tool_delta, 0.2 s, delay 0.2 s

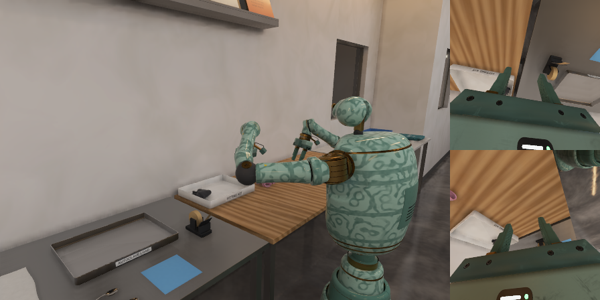R 418 422 1604, -34 93 -14, 39 1 -92, 54. L 84 404 1329, -15 98 14, -71 0 -71, 56. Base. Camera 706, 0 22 98, 100 1 0

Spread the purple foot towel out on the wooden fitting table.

R500500500 L500500500 B501553500
